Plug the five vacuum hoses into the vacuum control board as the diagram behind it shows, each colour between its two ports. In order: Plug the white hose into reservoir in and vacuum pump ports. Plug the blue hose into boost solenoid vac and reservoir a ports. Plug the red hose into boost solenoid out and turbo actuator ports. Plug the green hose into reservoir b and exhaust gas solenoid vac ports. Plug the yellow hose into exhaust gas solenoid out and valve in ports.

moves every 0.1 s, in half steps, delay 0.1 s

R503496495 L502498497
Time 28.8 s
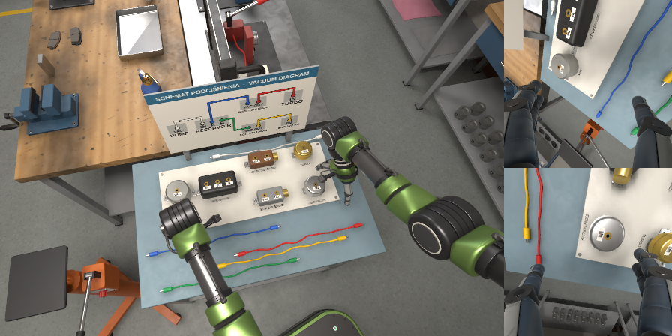C566 R571736342500600500450500587126t500425646i512574647m488574647e600650285 L457725304476588541544548424126t500575645i512426647m488426647e506662219

hold
hold
L501498498
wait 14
R503496499503502499500t500501500i500499500m500499500 L500496496t500499500i500501500m500501500
R510494519513516494500t500509500i500491500m500491500 L501490487503500502500t500491500i500509500m500509500
R517490542525532489500t500512500i500488500m500488500 L500482477505500503500t500488500i500512500m500512500
R523486560536546486500t500511500i500489500m500489500 L499478469507500504500t500489500i500511500m500511500
R527482564540554484500t500510499i500490499m500490499 L497474466508502507500t500489500i500511500m500511500
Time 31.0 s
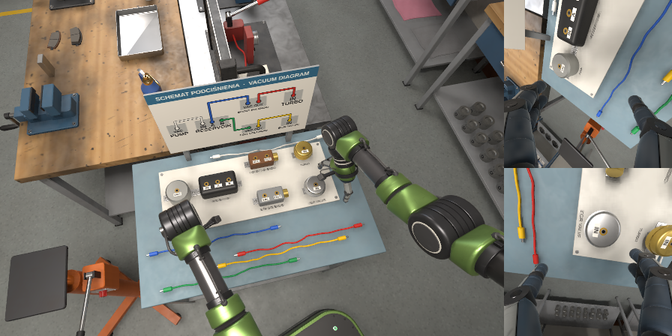C566 R572736346503600505456497590115t500433646i512565647m488565647e600650285 L457724303476587542543549424116t500567646i512434647m488434647e507664217

R531480562541556485500t500511500i500489500m500489500 L497474466508502507500t500489500i500511500m500511500
R532476560539558485500t500511500i500489500m500489500 L497474466508502507500t500489500i500511500m500511500
R532476556538558487500t500512500i500488500m500488500 L497476466509500505500t500489500i500511500m500511500
R533474554536560491500t500511497i500489496m500489496 L497478466509500505500t500489497i500511496m500511496
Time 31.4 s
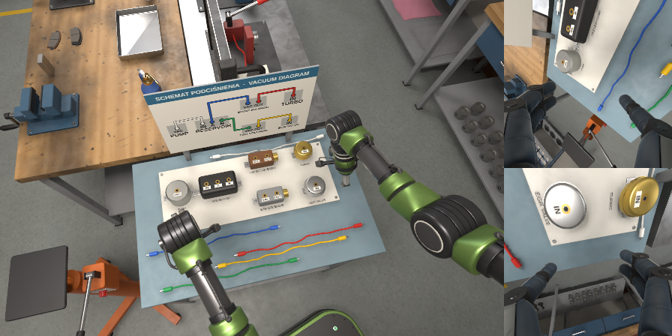C566 R577733357516596524484479596089t500446646i512552647m488552647e601650286 L457720298473584546541554426089t500554646i512448647m488448647e509669211

R535472548535562492500t500511492i500489491m500489491 L497478466509500505500t500489493i500511492m500511492
R536472542535562492500t500513485i500487485m500487485 L496478467508502507500t500488486i500513485m500513485
R535472536534562494500t500512487i500489488m500489488 L497478466508502507500t500488486i500512487m500512487
R532472532531564495500t500511491i500489492m500489492 L497478466508500507500t500489491i500511492m500511492
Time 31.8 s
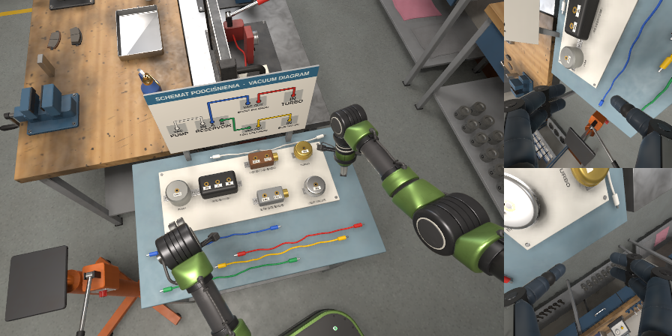C566 R583729366531589533515461591058t500462638i512536638m488536638e603650287 L456716293471581550539558429059t500539639i512463639m488463639e512673205

R531472527529564498500t500510496i500490497m500490497 L497480466509500505500t500489496i500510497m500510497
R528472523528566500500t500506499i500494499m500494499 L497480466509500505500t500490499i500506500m500506500
R528474519527566502500t500505500i500495500m500495500 L496480467509502505500t500494500i500505500m500505500
R526474515526566503500t500505500i500495500m500495500 L497482466508502507500i500502500m500502500
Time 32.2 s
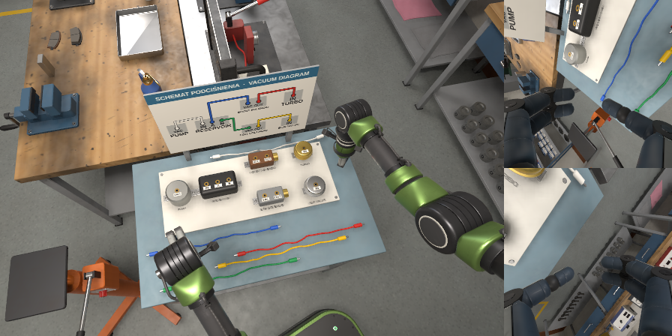C566 R588725371545582534543447573033t500474629i512524630m488524630e604650287 L455713288469578554537562431033t500525630i512476631m488476631e514676199

R523476511525566505500t500502499i500498499m500498499 L497482466508500507500t500494497i500506498m500506498
R520478509524566507500t500511495i500492497m500492497 L497482466508500507500t500498500i500503500m500503500
R517480507523566509500t500504498i500497499m500497499 L496480467509500505500t500493497i500505498m500505498
R513480505522566510500t500509496i500493498m500493498 L496482467509502505500t500501501i500500501m500500501
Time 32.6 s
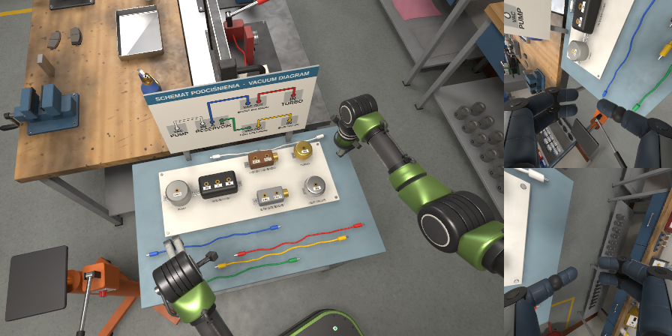C566 R592721374555579526567440544023t500480628i512520629m488520629e605650288 L454710283466575558534567434023t500520628i512480630m488480630e516679194

R510482503521566512500t500496503i500502502m500502502 L496482467509502505500
R506484501520566514500i500503502m500503502 L497484466508500507500i500499501m500499501
R503486499519566515500 L498482467508500507500
R498488499517566519500 L498484467508500507500
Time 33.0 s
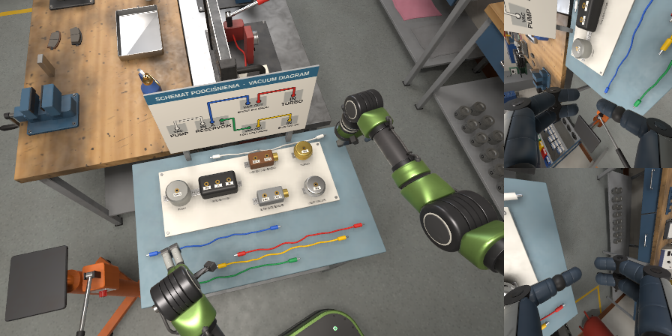C566 R594719375558581514580441509019t500482628i512517630m488517630e607650288 L453707278465571561532571437022t500520629i512481631m488481631e518681189

R495488501516566521500 L497482466509502505500
R490488501515566522500 L497484466509502505500
R486488504514564524500 L496482467509500505500
R482488503513564526500 L496484467508500507500
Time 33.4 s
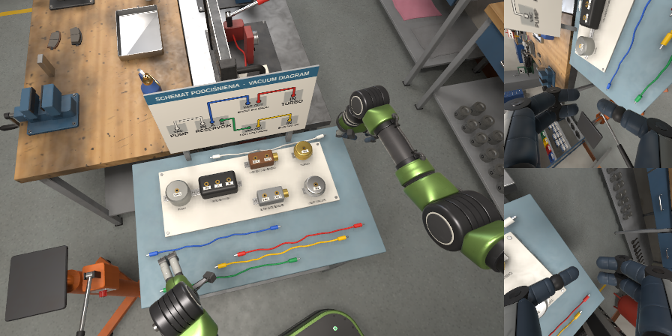C566 R593717375552586501583450473023t500480629i512519631m488519631e608650289 L453705273463567564529574440023t500520629i512481631m488481631e521683184

R480488507512564528500 L496482467508500507500
R476488509511564529500 L497482466508500507500
R472486512511562532500 L497482466509502505500
R469484514510562534500 L497482466509502505500
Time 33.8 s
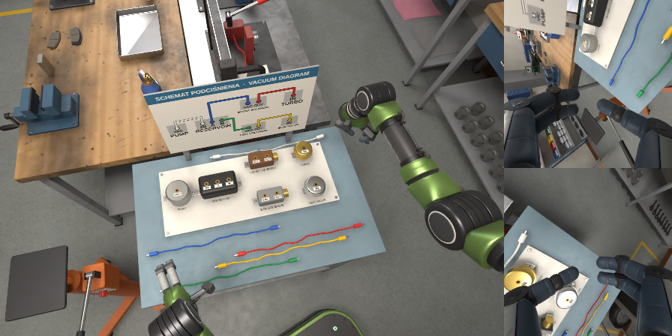C566 R589716376537593490574465442023t500480629i512519631m488519631e610650289 L452702268461563567527578443023t500520629i512481631m488481631e523684180

R466482515509560536500 L497482466509502505500
R467482518508558535500 L497482468508500507500
R476484514507542525500 L498488476
hold
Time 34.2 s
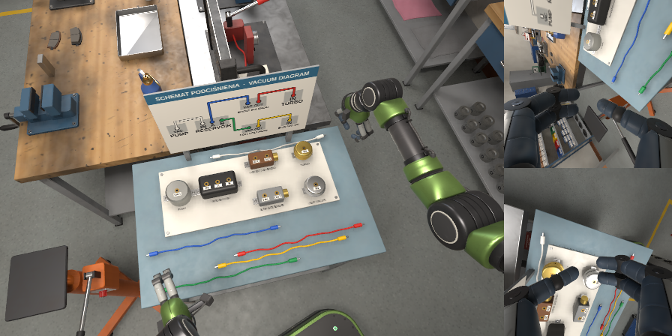C566 R583714379514598487555481418023t500480629i512519631m488519631e611651289 L451699263460558570524581446023t500520629i512481631m488481631e526685176

R495496501501508505500 L500496496502500501500
R498498499
L501498498
hold
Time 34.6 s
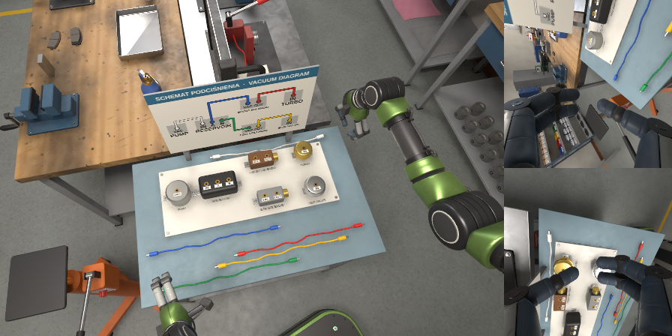C566 R581713380507599487547485413023t500480629i512519631m488519631e612651289 L451698262459557571523582448023t500520629i512481631m488481631e527685175

hold
hold
R502496492 L501498494
hold
hold
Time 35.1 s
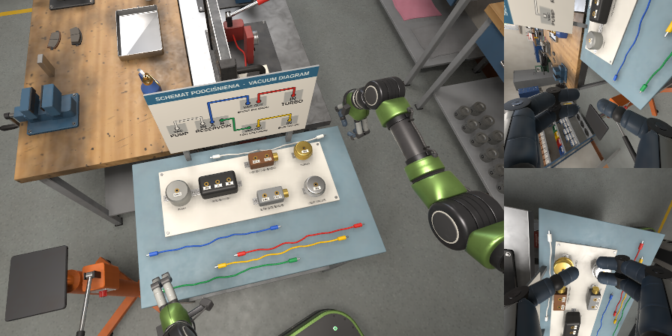C566 R581713380507599487547485413023t500480629i512519631m488519631e612651289 L451698261459557571523582448023t500520629i512481631m488481631e527685175

hold
hold
R502498497 B501501499
B507507495
B517516489
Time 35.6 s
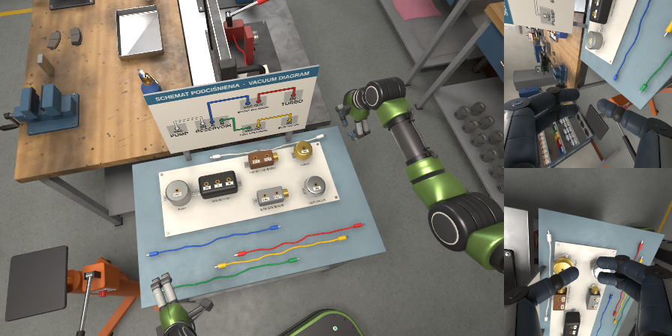C566 R581713380507599487547485413023t500480629i512519631m488519631e612652289 L451698261459557571523582448023t500520629i512481631m488481631e527685175

B528525482
B536531476
B543537472
B547541470
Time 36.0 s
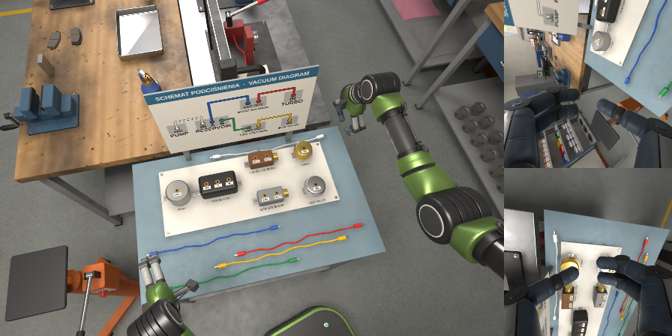C566 R578712385506599487542485410023t500480629i512519631m488519631e604651292 L441698275463557574520582447023t500520629i512481631m488481631e513685183

B548542468
B546540469
B542537471
B536532475
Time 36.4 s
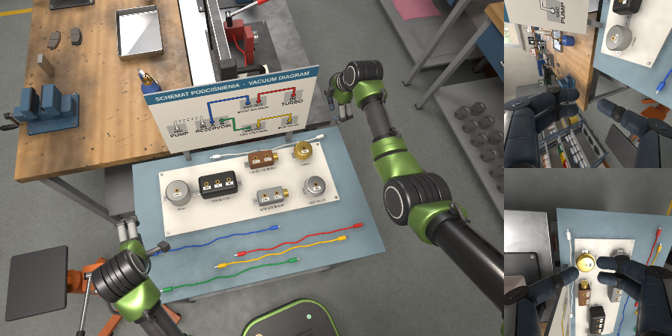C566 R571713396505599486534485407023t500480629i512519631m488519631e590652300 L425699298470557577515582445023t500520629i512481631m488481631e490685199

B529525481
B520517487
B509508494
hold
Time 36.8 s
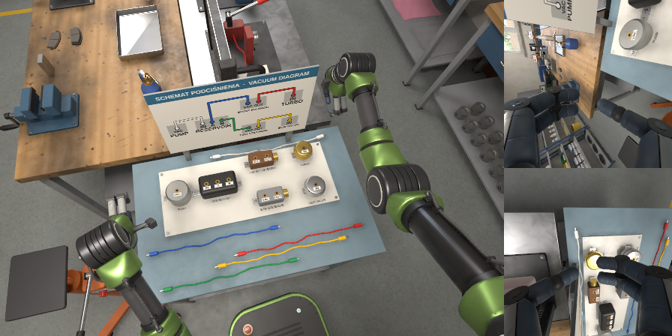C566 R569713402505599486529485405023t500480629i512519631m488519631e582652305 L417699312474557578512582444023t500520629i512481631m488481631e476686211

hold
hold
hold
hold
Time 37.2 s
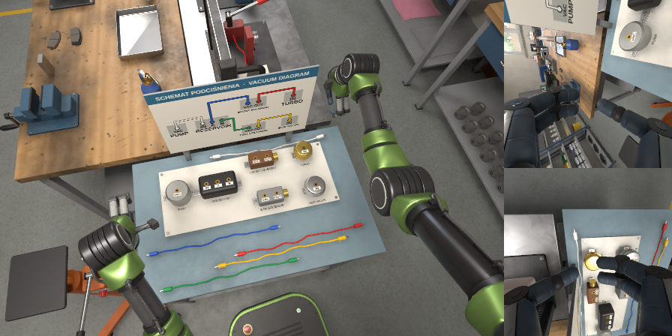C566 R571712400504599486529485405023t500480629i512519631m488519631e581652305 L419697311474557578512582444023t500520629i512481631m488481631e475686211

hold
hold
hold
hold
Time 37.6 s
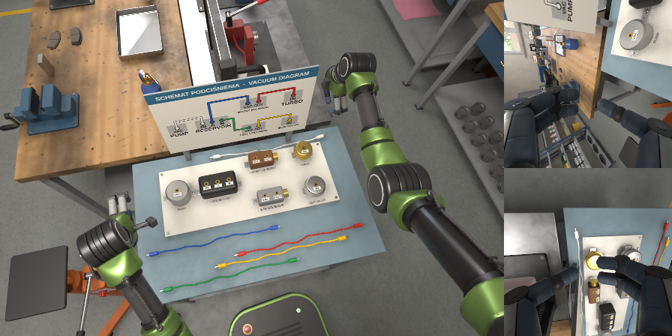C566 R569713402504599486529485405023t500480629i512519631m488519631e581652306 L418698312474557578512582444023t500520629i512481631m488481631e475685212

hold
hold
hold
hold
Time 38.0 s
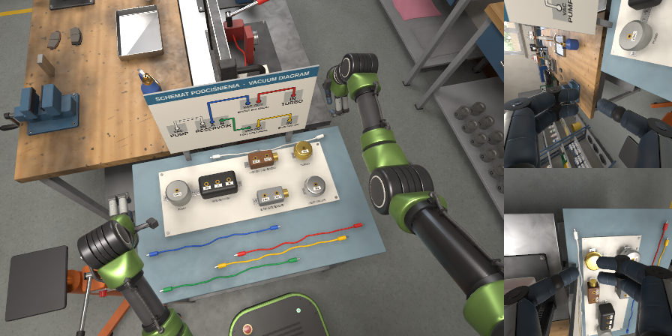C566 R570713401504599486529485405023t500480629i512519631m488519631e581652306 L418698311474557578512582444023t500520629i512481631m488481631e475685211

R499500497 L499502497
R500506496e500504504 L500506496e499508502
R502518497e500516504 L502518497e498520503
R502532497e500530504 L502532497e498534503
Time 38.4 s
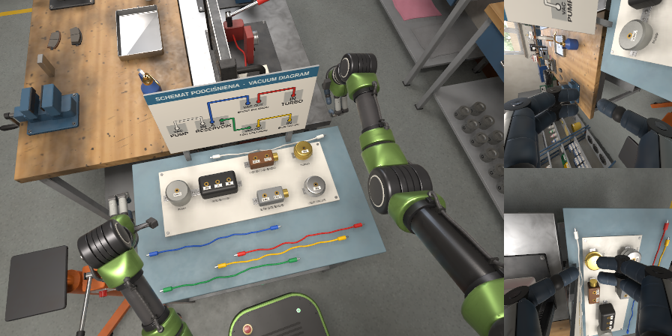C566 R570713401504599486529485405023t500480629i512519631m488519631e581652306 L418699311474557578512582444023t500520629i512481631m488481631e475686211

R501546498e500540504 L501546498e498546503
R499558497e500548504 L500560500e499552502
R499564497e500550504 L498566499e500556500
R499562497e498552503 L499564497e500556500
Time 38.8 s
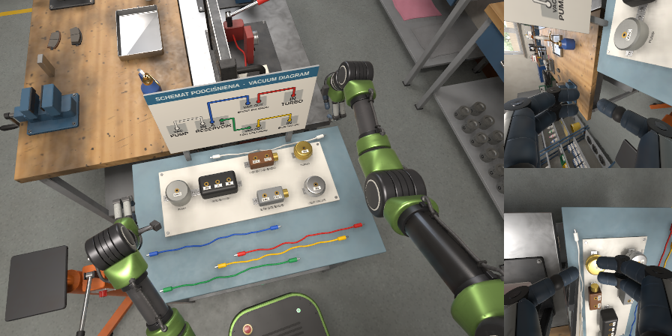C566 R570721401504599486529485405023t500480629i512519631m488519631e581658306 L418707312474557578512582444023t500520629i512481631m488481631e475692211

R500556496e500552504 L500558496e499556502
R502554497e500552504 L502554497e499556502
R502554497e500552504 L501554498e498556503
R501556498e500550504 L501556498e498556503
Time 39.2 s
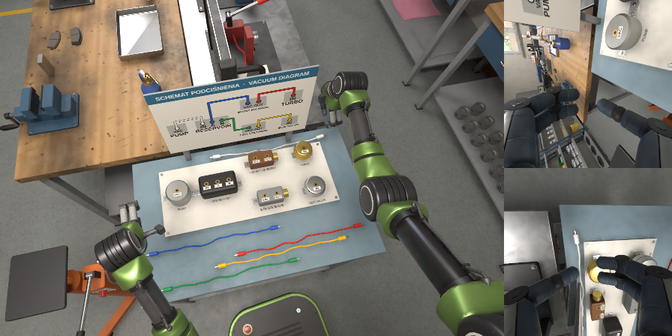C566 R570731401504599486529485405023t500480629i512519631m488519631e581668306 L418717311474557578512582444023t500520629i512481631m488481631e475701211

R499554497e500550504 L501554498e498556503
R499554497e498550503 L499554497e498554503
R499552497e498550503 L499554497e498554503
R500552496e500550504 L499554497e498554503
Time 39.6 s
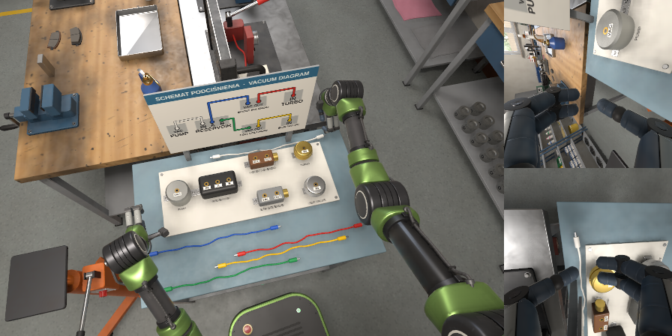C566 R570740401504599486529485405023t500480629i512519631m488519631e581676306 L418726311474557578512582444023t500520629i512481631m488481631e475710211

R502552497e500550504 L501554498e498554503
R501550498e500550504 L501552498e498554503
R501552498e500550504 L501554498e498556503
R499552497e498552503 L501552498e498556503
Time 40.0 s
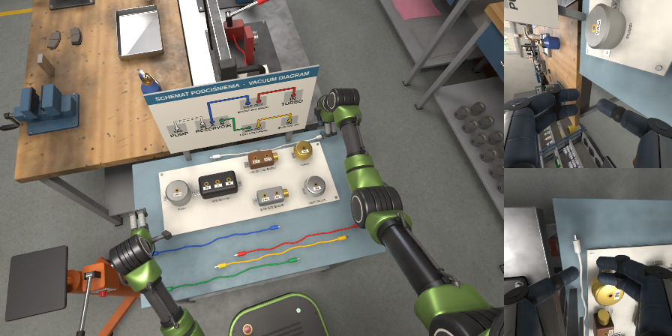C566 R570749401504599486529485405023t500480629i512519631m488519631e581685306 L418735311474557578512582444023t500520629i512481631m488481631e475719211

R499554497e498552503 L499554497e498556503
R499550497e499552502 L499548497e497556505
R501540498e499552502 L499540497e496554507
R501524498e499536502 L501526498e496538507
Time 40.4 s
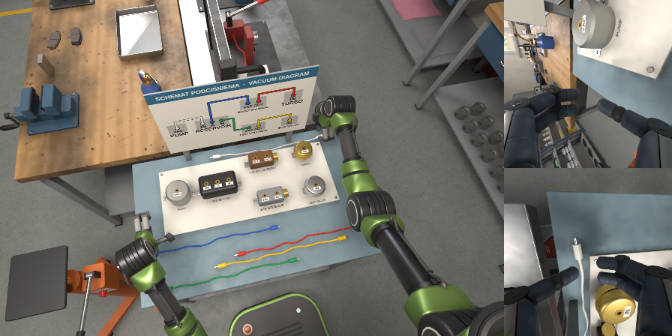C566 R570758401504599486529485405023t500480629i512519631m488519631e581694306 L418743311474557578512582444023t500520629i512481631m488481631e475728211

hold
hold
R500500496
hold
hold
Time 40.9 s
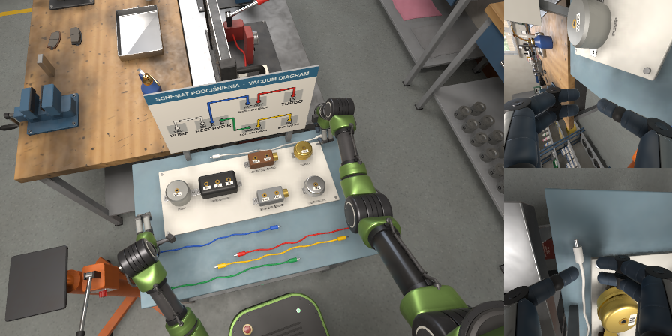C566 R570760401504599486529485405023t500480629i512519631m488519631e581699306 L418745311474557578512582444023t500520629i512481631m488481631e475733211

hold
R505516512500498500500
R509530524
R510536527
R506534522502498501500
